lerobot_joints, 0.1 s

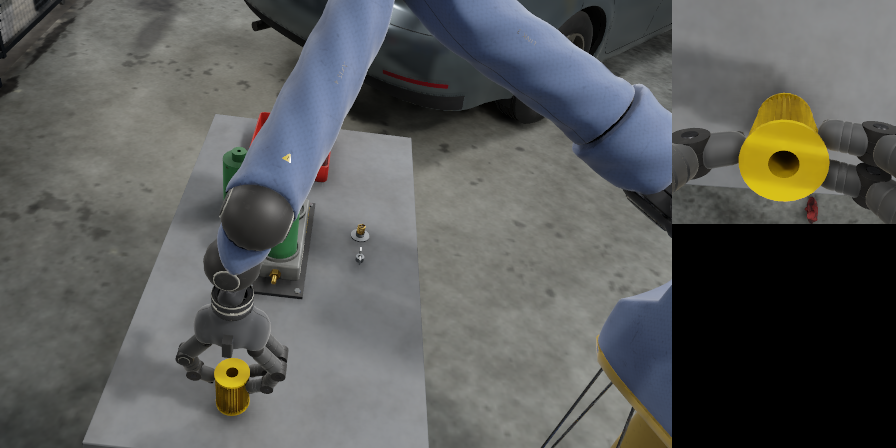R joints -53 143 35 106 -53 19 -3, 763 -338 70, 1 0 -100, -90 44 -1, 47, tips 0 -36 162, 15 32 159, -15 34 160. Torso joints 597. Base. Camera 926 240 928, -36 -67 -65, -91 39 10
{"j1.pos": -53.2, "j2.pos": 142.5, "j3.pos": 35.2, "j4.pos": 105.8, "j5.pos": -53.5, "j6.pos": 18.9, "j7.pos": -3.4, "grip.pos": 31, "thumb_x.pos": 0.0, "thumb_y.pos": -36.3, "thumb_z.pos": 162.1, "index_x.pos": 15.2, "index_y.pos": 31.8, "index_z.pos": 159.3, "middle_x.pos": -15.2, "middle_y.pos": 33.6, "middle_z.pos": 159.7, "t1.pos": 597.0, "forward.pos": 0.0, "left.pos": 0.0, "turn_left.pos": 0.0}

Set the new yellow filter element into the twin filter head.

{"j1.pos": -49.6, "j2.pos": 141.8, "j3.pos": 35.7, "j4.pos": 106.6, "j5.pos": -56.1, "j6.pos": 21.2, "j7.pos": -4.0, "grip.pos": 21, "thumb_x.pos": 0.0, "thumb_y.pos": -28.3, "thumb_z.pos": 158.5, "index_x.pos": 15.2, "index_y.pos": 26.3, "index_z.pos": 157.5, "middle_x.pos": -15.2, "middle_y.pos": 26.6, "middle_z.pos": 157.9, "t1.pos": 596.9, "forward.pos": 0.0, "left.pos": 0.0, "turn_left.pos": 0.0}
